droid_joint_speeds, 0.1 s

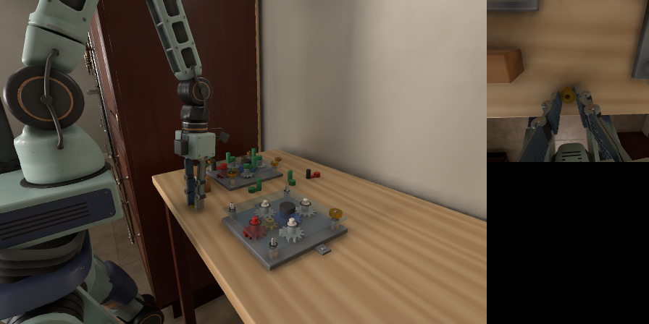R joints -2 22 -1 143 -2 22 -8, 284 -4 26, -12 -2 -99, 19 -98 0, 25. Torso joints 396. Base. Camera 61 -583 332, 52 79 -32, 82 -56 -4

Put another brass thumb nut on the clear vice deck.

[0.03, -0.31, 0.00, -0.06, 0.04, 0.38, 0.01, 0.88, 0.000, 0.000, 0.000, 0.00]
